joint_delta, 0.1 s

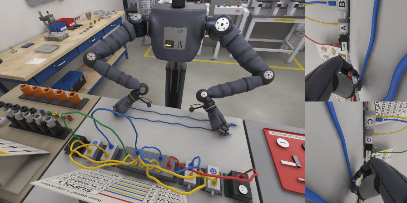R joints 72 37 -123 116 19 -112 85, 425 -293 12, -4 -77 -64, 99 -9 5, 2, tips 14 34 124, 16 58 125, 6 44 66, -10 40 59, -21 40 53. L joints 36 51 -81 119 -12 -103 52, 433 329 13, 5 77 -64, -100 2 -6, 1, tips 14 -35 124, 18 -57 125, 6 -44 66, -10 -41 58, -21 -40 53. Torso joints 764. Base. Camera 940 94 674, -69 -20 -70, -24 97 -4

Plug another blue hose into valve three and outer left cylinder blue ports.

R513492496506515495504498t502510497i502490497m500500497r500501499l500501498 L504496502507505491494499t504475490i503524489m500500498r500499498l500499499 B500500500
